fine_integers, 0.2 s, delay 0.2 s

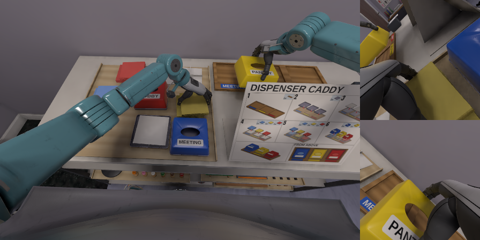R 634 -300 153, -1 0 -100, 100 0 -1, 96, tips 16 -24 116, 21 113 120, 5 114 121. L 522 -44 41, -1 4 -100, -13 99 4, 96, tips 15 19 119, 21 -110 122, 4 -109 124. Base. Camera 122 3 565, 51 2 -86, 4 -100 0
63432,-30012,15321,-22192,-22166,41,9600,1554,-2436,11566,2148,11298,11997,488,11397,12076,52175,-4432,4084,2039,-31305,-581,9600,1514,1944,11894,2104,-11012,12201,400,-10943,12375,0,0,0

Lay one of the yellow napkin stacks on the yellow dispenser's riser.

63437,-30016,15346,-22191,-22166,42,9600,1457,-2367,11578,2051,10470,12271,509,11197,12134,52077,-4244,5579,2312,-31282,-605,9600,1515,1537,12027,2049,-10455,12409,399,-10617,12474,-8,11,0
